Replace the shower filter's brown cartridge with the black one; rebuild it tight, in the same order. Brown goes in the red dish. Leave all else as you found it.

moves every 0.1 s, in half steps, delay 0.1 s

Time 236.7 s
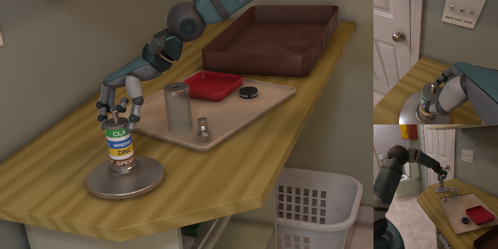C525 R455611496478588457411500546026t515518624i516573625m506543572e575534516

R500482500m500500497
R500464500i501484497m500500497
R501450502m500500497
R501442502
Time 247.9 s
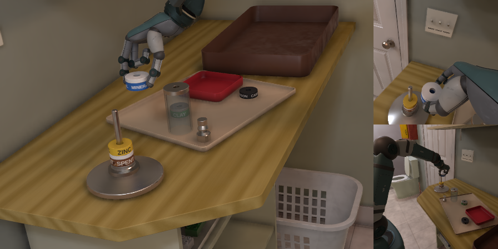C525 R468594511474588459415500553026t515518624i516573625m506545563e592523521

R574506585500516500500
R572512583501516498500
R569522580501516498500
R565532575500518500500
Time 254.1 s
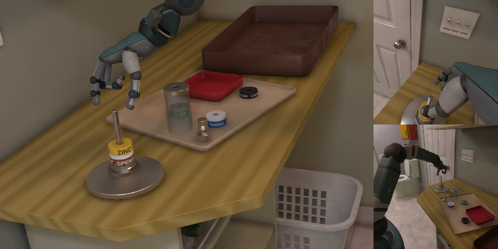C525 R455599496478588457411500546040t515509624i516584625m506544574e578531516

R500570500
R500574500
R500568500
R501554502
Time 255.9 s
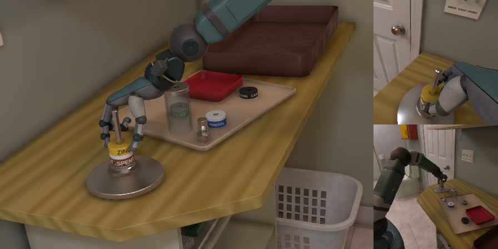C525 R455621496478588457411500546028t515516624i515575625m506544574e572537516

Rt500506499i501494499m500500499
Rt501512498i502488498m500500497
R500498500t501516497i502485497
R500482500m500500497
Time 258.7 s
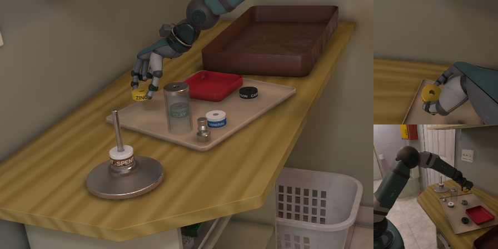C525 R461622563464588469435500576026t515518624i515573625m506545563e576534536

R503562524500504500500
R502546514
R502530506
R502522501
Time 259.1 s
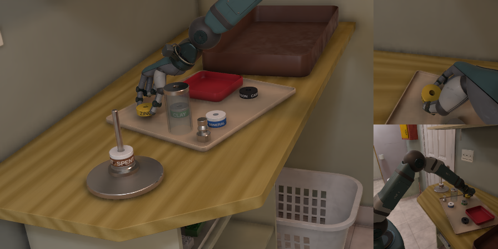C525 R462634568463588470437500578026t515518624i515573625m506545563e571539540

R501518502
R501510502
hold
R500500500
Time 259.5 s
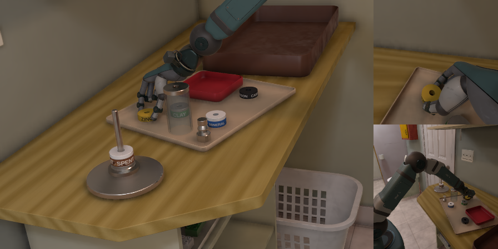C525 R462637568463588470437500578026t515518624i515573625m506545563e570541540

hold
Rt500512498i502488498
Rt500504499i501496499
Rt500499500i500501500
Rt500497500i499503500
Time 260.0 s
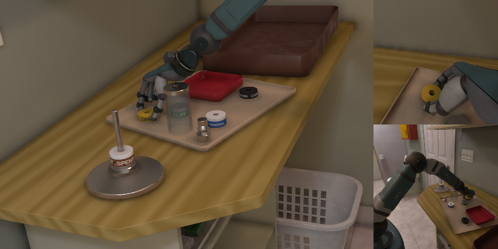C525 R462637568463588470437500578027t515517624i515574625m506545563e570541540

Rt500495500i499505500
Rt500491500i500510500m500499505
Rt500494500m500499506
Ri500505500m500500507
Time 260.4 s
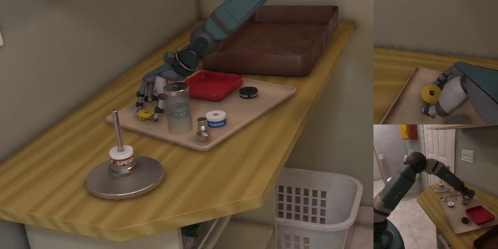C525 R462637568463588470437500578037t515511624i515582626m506544565e570541540

Ri500501500m500500506
Rm500500505
Rt500501500
Rm500500502
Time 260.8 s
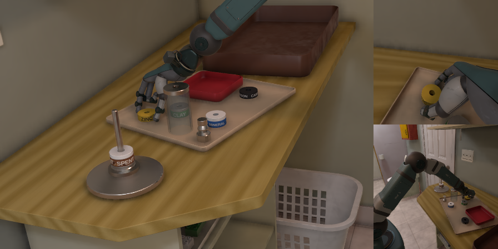C525 R462637568463588470437500578040t515509624i515584625m506544573e570541540

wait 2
R500484500
R499464498
R500440492
R499424484500498500500
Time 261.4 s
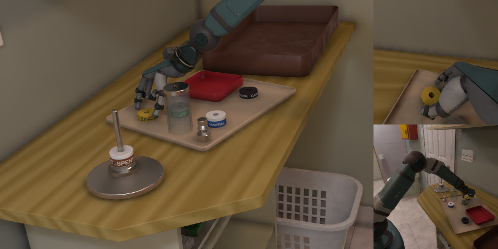C525 R462633568463588470437500578039t515510624i515584625m506544574e571539540

R498420463500494500500
R494424443500490500500
R491432426500488500500
R490442415500486500500
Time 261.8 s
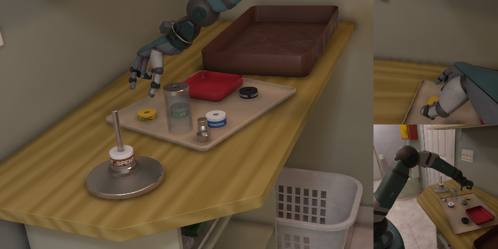C525 R461617560464588468434500575039t515510624i515584625m506544574e578533535

R490452409500484500500
R489460405500484500500
R489466403500484500500
R488470401500484500500
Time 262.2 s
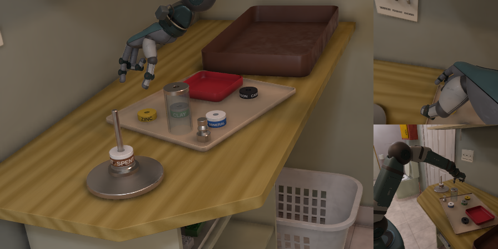C525 R459606541468588465426500567039t515510624i515584625m506544574e581530529

R488474401500484500500
R488474401500484500500
R491478403500484500500
R492480407500486500500
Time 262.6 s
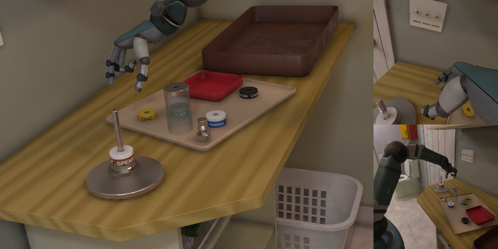C525 R457599520472588461418500557039t515510624i515584625m506544574e581529523

R491486413500486500500
R491492419500488500500
R493502440498490501500
R497508459
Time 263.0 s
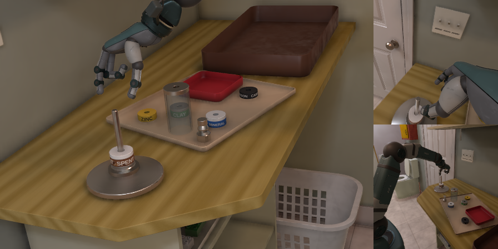C525 R455596502477588458412500548039t515510624i515584625m506544574e580530518

R498506480500498500500
R500502494500498500500
hold
R500500500
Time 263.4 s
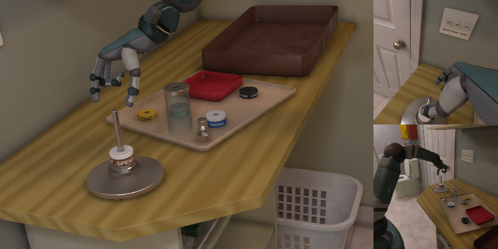C525 R455598496478588457411500546039t515510624i515584625m506544574e579531516

R500502500
R500516500
R500532500
R500552500
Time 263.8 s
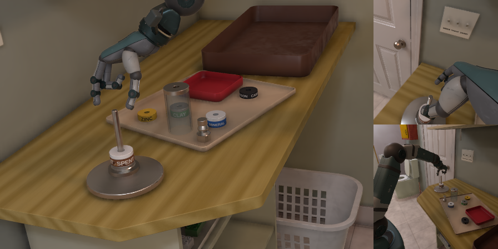C525 R455600496478588457411500546039t515510624i515584625m506544574e578531516

R500564500
R500570500
R498572501
R501570502
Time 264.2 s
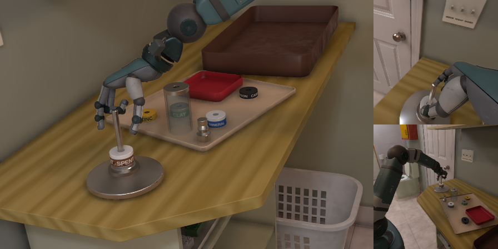C525 R455614496478588457411500546039t515510624i515584625m506544574e575534516

R501562502
R501548502
R500532500
R500514500
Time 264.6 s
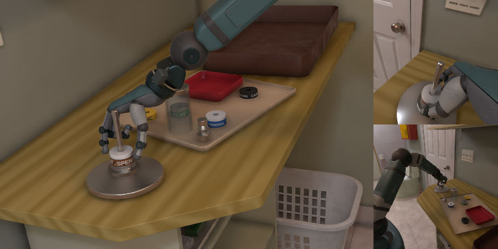C525 R455626496478588457411500546039t515510624i515584625m506544574e570538516

hold
R501500502
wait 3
Rt500504500i500495500
hold
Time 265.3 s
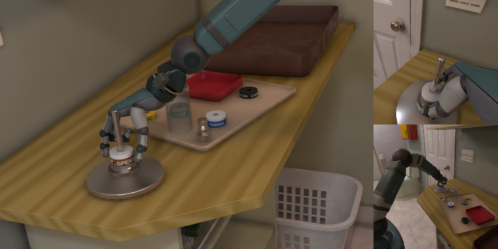C525 R455627496478588457411500546039t515510624i515584625m506544574e569539515

Rt500504500i500495500
Rt500504500i500495500
Ri500495500
Rt500503500i500494500
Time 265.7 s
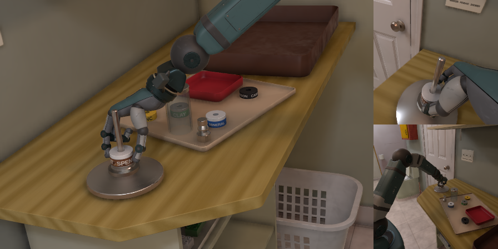C525 R455627496478588457411500546033t515514624i515579626m506544574e569539516

Rt500504500i500494500
Rt501500500i500499500
Rt501506499i501494499m500500499
Rt501512498i502488497m500500497
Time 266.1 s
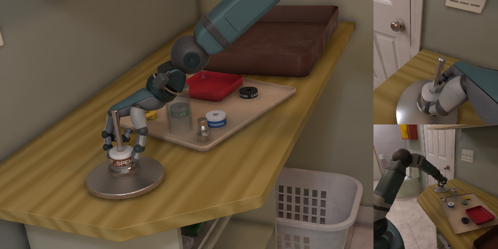C525 R455627496478588457411500546028t515516625i515574626m506544574e569539516

Rt501516497i502484496
Rm500500497
R500490500t501517497i502485497m500500497
R500474500m500500497
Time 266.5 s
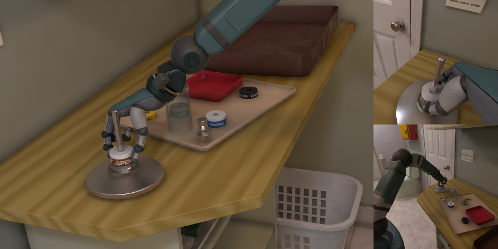C525 R455627496478588457411500546026t516517624i515572625m506544571e569539515

R500456500m500500497
R500444500
R500440500t500516497m500500497
R500438500
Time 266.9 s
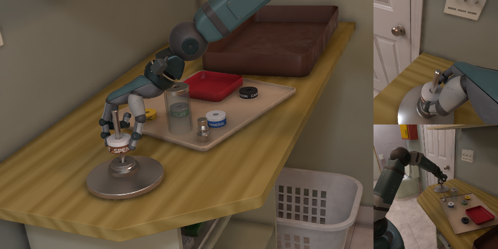C525 R455619496478588457411500546026t516518624i516573625m506544567e572536516

R500438500
R500438500t501516497m500501497
R500442500
R500446500
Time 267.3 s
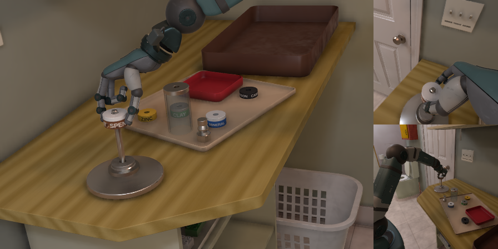C525 R455606496478588457411500546026t515518624i516573625m506544565e577533516

R505458511500502500500
R512472528500504500500
R523484550500508500500
R532494574500512500500
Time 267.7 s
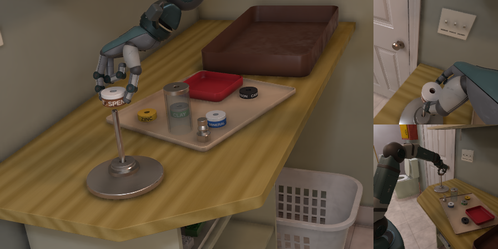C525 R456596499477588458412500547026t515518624i516573625m506545563e580530517

R539502591500516500500
R542506596500516500500
R543506598500518500500
R543508600499518498500
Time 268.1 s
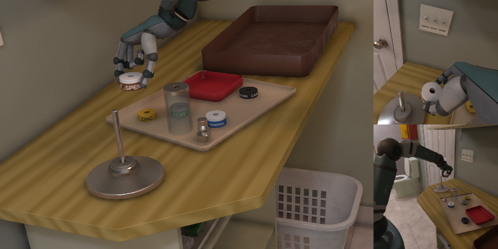C525 R464596517472588460417500556026t515518624i516573625m506545563e588525522

R542510600499518498500
R542512600500518500500
R542512600502518499500
R543512600502518499500
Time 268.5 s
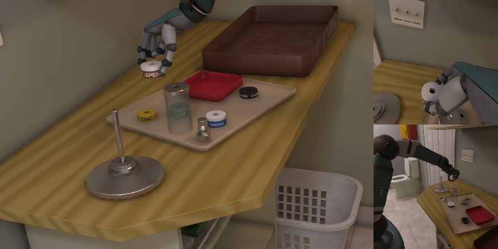C525 R471598536468587464425500566026t515518624i516573625m506545563e595523526

R542514600500520500500
R543516600499520498500
R543516598500520500500
R540516595500520500500t502516498
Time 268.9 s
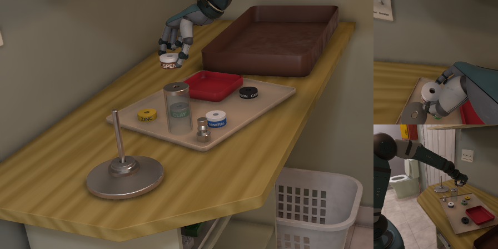C525 R482601560463588469437500578026t515518624i516573625m506545563e599521530

R539520593502518499500
R539522591502518499500
R538526587500518500500
R537528583500516500500
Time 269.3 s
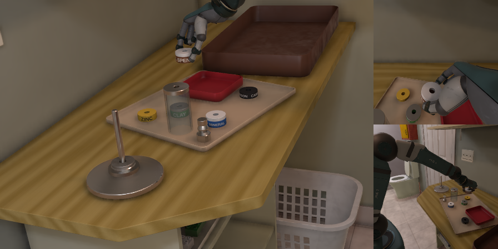C525 R490606579459588475449500586026t516518625i516573625m506545563e600522534

R535534579499516498500
R534538574500514500500
R530546566502512499500
R524554555502510499500
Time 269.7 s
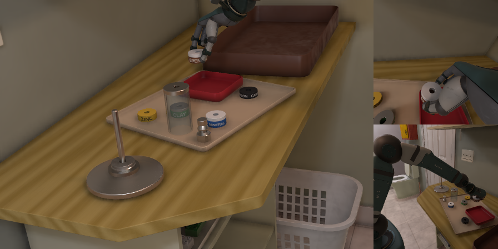C525 R497613596456588480459500591026t516518625i516573625m506545563e598523540

R518554541500508500500
R511546522
R507530510500502500500
R504514505
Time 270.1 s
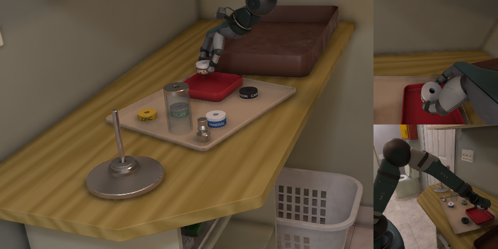C525 R500624604455588483464500593026t516518625i516573625m506545563e594527546

hold
R500498500
hold
hold
R501514498
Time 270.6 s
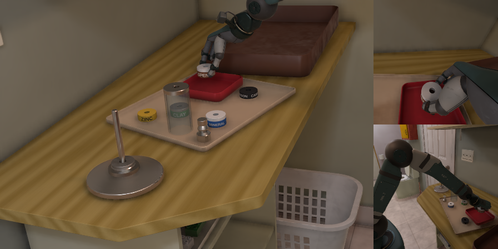C525 R501626605455588483465500594026t516518625i516573625m506545563e593527546

R503528497
R503536497
R503538497
R501530498
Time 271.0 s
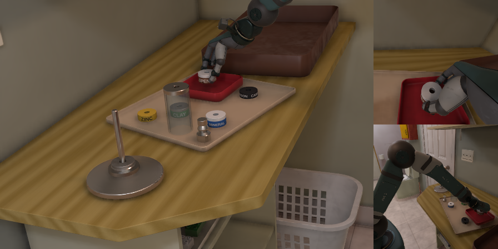C525 R501630605455588483465500594026t516518625i516573625m506545563e591529548

R499520498
R500510500
hold
hold
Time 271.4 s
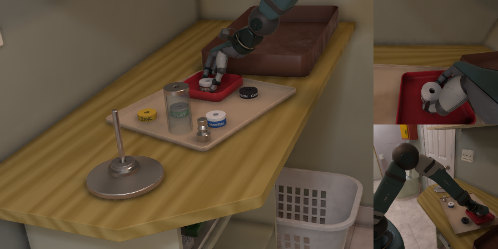C525 R501636604455588483465500594026t516518625i516573625m506545563e589530549

hold
Rt500508499i500492499
Rt501500500i500499500
Rt500498500i500502500
Rt500496500i501504500
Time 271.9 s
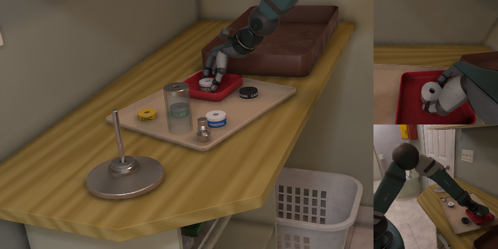C525 R501636604455588483465500594027t516517625i515574625m506545563e589530549

Rt499492500i500509500m500499503
Ri500509500m500499507
Rt499496500i499506500m500498507
Rm500499507
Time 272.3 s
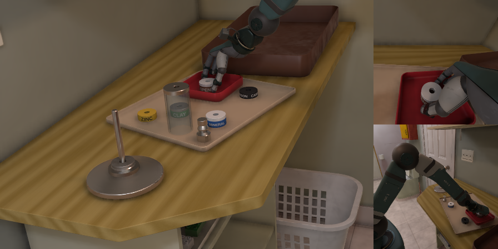C525 R501636604455588483465500594038t516510625i516582625m506544566e589530549

Rm500500505
hold
hold
R499490498m500500501
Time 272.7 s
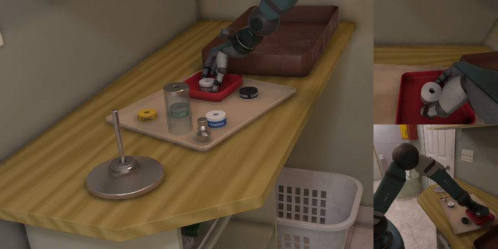C525 R501636604455588483465500594039t515509625i515584625m506543573e589530549

R498482499
R498486499
hold
R500500500
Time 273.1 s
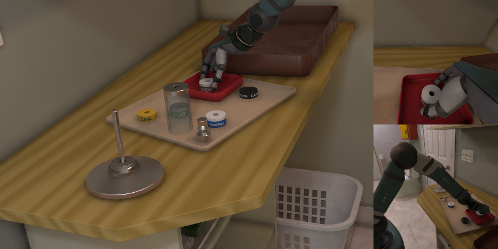C525 R501633604455588483465500594039t515509625i515584625m506543574e590529548

hold
Rt500503500i500495500
hold
Rt500503500i500495500
Rt500503500i500495500
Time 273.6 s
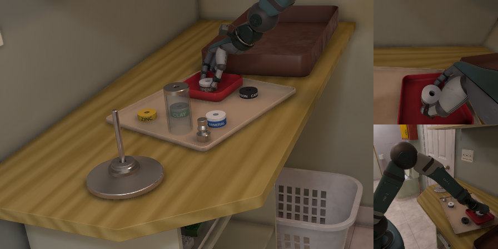C525 R501633604455588483465500594035t515511625i515580625m506543574e590529548

Rt500503500i500495500
Rt500503500i500495500
Rt500504500i500495500
Rt500505500i500495500
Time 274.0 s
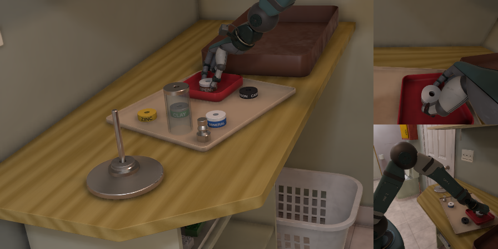C525 R501633604455588483465500594029t515515625i515574625m506543574e590529548

Rt500500499i500499500
Rt501505499i501494499
Rt501511498i502488497m500500497
Rt501516497i502484496
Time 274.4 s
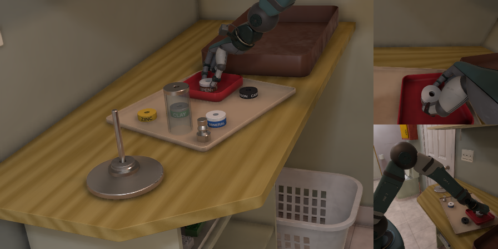C525 R501633604455588483465500594027t515516624i515572625m506543574e590529548

R500496500m500500497
R502482499t500517498i501485497m500500497
R508466500m500500497
R533456499500502500500t501516498m500500497
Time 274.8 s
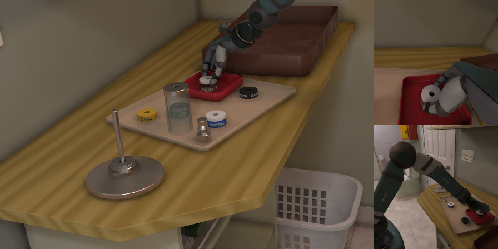C525 R501631604455588483465500594025t515517624i515571625m507543570e591529548

R560456497500506500500i502484496m500500497
R580468498500510500500
R584488496500510500500m500500497
R562508499500508500500
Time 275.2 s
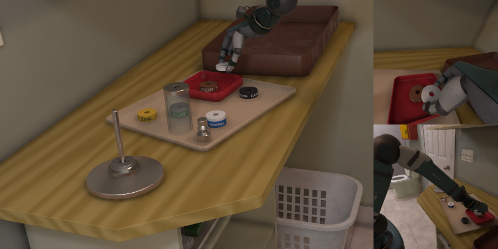C525 R515623604454588486470500595025t515517624i515571625m507543566e601523542

R535520500
R513516501m500501498
R504506501
hold
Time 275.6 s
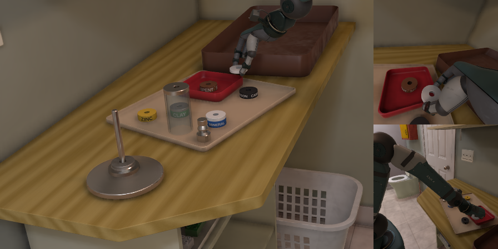C525 R522626603454588487473500596025t515517625i515571625m507544563e605521540

R501500502500500500500
R502500499
R506502484500498500500
R511506466500496500500
R515512452500494500500
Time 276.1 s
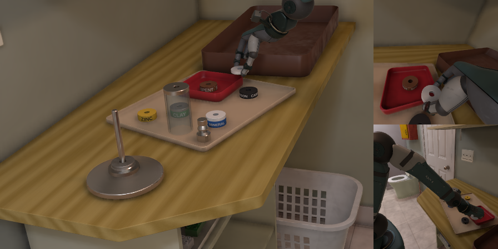C525 R523626602454588487472500596026t515517625i515571625m507544563e606521540

R517516445500494500500
R516526454500494500500
R509530468499496498500
R501528483
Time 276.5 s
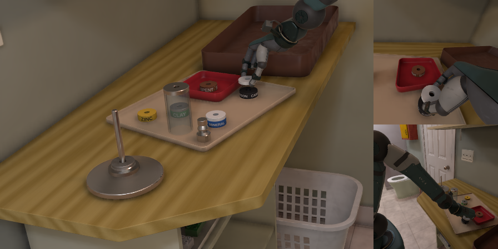C525 R527631591454588485468499595026t515517625i515571625m507544563e608520536

R498520494
R499510498500500500500
hold
hold
